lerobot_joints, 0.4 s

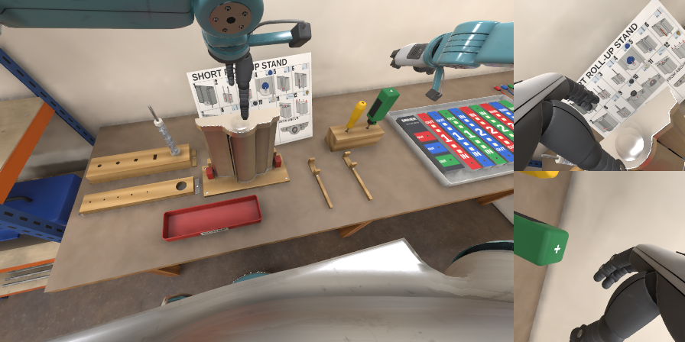R joints -33 111 19 93 36 -33 12, 568 -604 284, 31 -79 -53, 90 42 -11, 68, tips 15 5 125, 24 88 125, 6 88 125. L joints 119 3 -96 94 75 -83 91, 483 -67 337, 0 0 -100, -100 4 0, 96, tips 15 12 123, 21 -106 124, 4 -106 125. Torso joints 321. Base. Camera 132 -17 583, 53 -13 -84, -24 -97 0
{"right_j1.pos": -33.4, "right_j2.pos": 111.2, "right_j3.pos": 19.1, "right_j4.pos": 92.6, "right_j5.pos": 35.8, "right_j6.pos": -32.6, "right_j7.pos": 11.7, "right_grip.pos": 71, "right_thumb_x.pos": 15.3, "right_thumb_y.pos": 5.4, "right_thumb_z.pos": 124.6, "right_index_x.pos": 23.9, "right_index_y.pos": 88.1, "right_index_z.pos": 125.5, "right_middle_x.pos": 6.4, "right_middle_y.pos": 88.2, "right_middle_z.pos": 125.2, "left_j1.pos": 118.7, "left_j2.pos": 3.4, "left_j3.pos": -96.3, "left_j4.pos": 93.9, "left_j5.pos": 74.5, "left_j6.pos": -82.5, "left_j7.pos": 90.6, "left_grip.pos": 100, "left_thumb_x.pos": 15.2, "left_thumb_y.pos": 12.0, "left_thumb_z.pos": 123.1, "left_index_x.pos": 21.2, "left_index_y.pos": -105.7, "left_index_z.pos": 124.2, "left_middle_x.pos": 4.0, "left_middle_y.pos": -106.2, "left_middle_z.pos": 125.3, "t1.pos": 320.5, "forward.pos": 0.0, "left.pos": 0.0, "turn_left.pos": 0.0}

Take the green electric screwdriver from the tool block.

{"right_j1.pos": -27.5, "right_j2.pos": 113.5, "right_j3.pos": 16.6, "right_j4.pos": 84.9, "right_j5.pos": 79.3, "right_j6.pos": -33.1, "right_j7.pos": 2.3, "right_grip.pos": 71, "right_thumb_x.pos": 15.3, "right_thumb_y.pos": 5.2, "right_thumb_z.pos": 124.0, "right_index_x.pos": 23.9, "right_index_y.pos": 88.2, "right_index_z.pos": 125.4, "right_middle_x.pos": 6.4, "right_middle_y.pos": 88.1, "right_middle_z.pos": 125.1, "left_j1.pos": 118.7, "left_j2.pos": 3.4, "left_j3.pos": -96.3, "left_j4.pos": 93.9, "left_j5.pos": 74.5, "left_j6.pos": -82.5, "left_j7.pos": 90.6, "left_grip.pos": 100, "left_thumb_x.pos": 15.1, "left_thumb_y.pos": 11.9, "left_thumb_z.pos": 123.1, "left_index_x.pos": 21.2, "left_index_y.pos": -105.6, "left_index_z.pos": 124.3, "left_middle_x.pos": 4.0, "left_middle_y.pos": -106.2, "left_middle_z.pos": 125.3, "t1.pos": 320.5, "forward.pos": 0.1, "left.pos": 0.0, "turn_left.pos": 0.0}
